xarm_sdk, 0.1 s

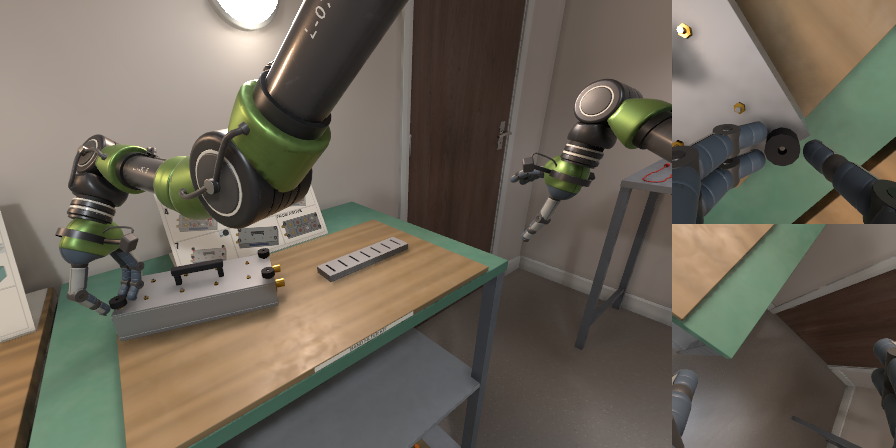R 394 -221 146, 67 -7 -74, 62 -48 62, 126, tips 0 -75 146, 12 74 147, -12 74 147. L 523 604 89, 0 0 -100, -74 67 0, 27, tips 0 23 146, 12 -21 146, -12 -21 146. Base. Camera -70 411 404, 86 -34 -38, -39 -92 -6
right.set_servo_cartesian([393.8, -220.6, 145.8, 140.0, -16.2, 65.7])
right.set_gripper_position(850)
right.move_thumb(0.0, -74.8, 145.6)
right.move_index(11.5, 73.7, 146.7)
right.move_middle(-11.5, 73.7, 146.7)
left.set_servo_cartesian([522.6, 603.6, 89.2, -179.8, -0.1, -132.0])
left.set_gripper_position(183)
left.move_thumb(0.0, 23.1, 145.6)
left.move_index(11.5, -21.0, 146.4)
left.move_middle(-11.5, -21.1, 146.4)
base.move(0.0, 0.0, 0.0)

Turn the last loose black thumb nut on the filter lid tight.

right.set_servo_cartesian([394.2, -220.2, 145.8, 140.0, -16.1, 65.7])
right.move_index(11.5, 73.6, 146.8)
right.move_middle(-11.5, 73.6, 146.8)
left.set_servo_cartesian([521.7, 597.3, 89.0, -179.8, -0.2, -132.0])
left.move_thumb(0.0, 22.5, 145.6)
left.move_index(11.5, -21.2, 146.8)
left.move_middle(-11.5, -21.2, 146.2)
base.move(0.1, -0.1, 0.0)
